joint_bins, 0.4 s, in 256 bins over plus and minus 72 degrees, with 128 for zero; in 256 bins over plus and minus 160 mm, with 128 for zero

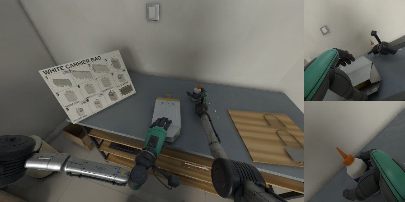R joints 42 0 11 46 37 7 36, 773 -281 49, 89 40 -20, 42 -90 8, 67, tips 15 5 124, 21 87 126, 4 87 125, -13 87 121, -28 104 103. L joints 65 33 -108 119 -42 -70 114, 433 -69 76, 60 -42 -68, -69 16 -71, 85, tips 15 3 124, 21 -97 125, 4 -97 125, -12 -98 122, -27 -98 106. Torso joints 221. Base. Head 0 34. Camera 155 0 526, 73 0 -68, 0 -100 0

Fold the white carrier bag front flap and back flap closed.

110 119 142 163 124 109 120 176 128 128 128 128 128 128 128 128 128 128 128 128 128 127 128 128 128 128 128 128 128 128 225 128 128 128 128 128 128 128 128 128 128 128 128 128 128 128 128 128 128 128 128 128
